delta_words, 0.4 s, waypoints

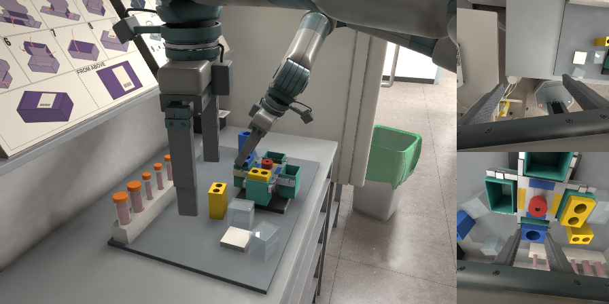R 32 457 880, -43 89 19, -40 0 -92, 49. L -43 254 429, 0 100 0, 16 0 99, 128. Base. Camera 1484, -1 45 89, 100 2 0

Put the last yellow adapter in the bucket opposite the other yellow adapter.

R left 1 up 11 near 2 open 14 L right 0 tipaway 0 B500500500
